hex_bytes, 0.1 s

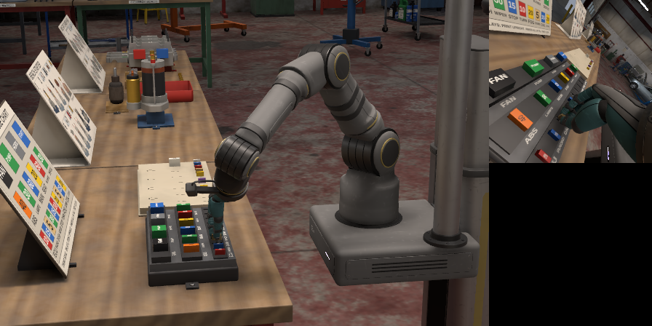R -62 578 1472, -8 100 3, -15 -4 99, 0, tips 13 33 104, 20 46 105, 4 45 105. Base. Camera 628, 0 29 96, 100 1 0

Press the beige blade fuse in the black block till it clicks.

7FE8008097F88067F3FFF800800800800800800800800800800800800
